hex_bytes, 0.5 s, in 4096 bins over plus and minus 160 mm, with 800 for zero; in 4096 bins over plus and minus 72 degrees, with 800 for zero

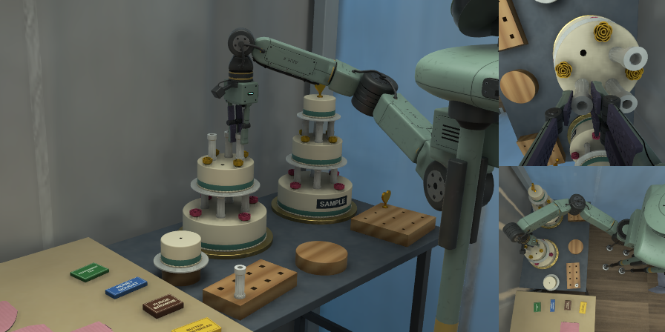R -14 430 1655, 1 100 0, -60 0 80, 23. Base. Camera 727, 1 30 96, 100 -2 0

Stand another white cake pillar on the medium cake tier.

7FE801846800800800AE4800800800
